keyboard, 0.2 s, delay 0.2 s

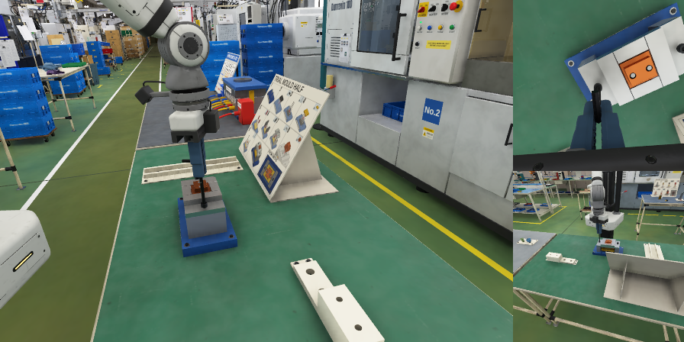R -119 241 564, 1 100 1, 11 -1 99, 5. Base. Camera 405, -2 40 91, 100 4 0

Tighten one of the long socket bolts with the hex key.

> a2 f2 x5
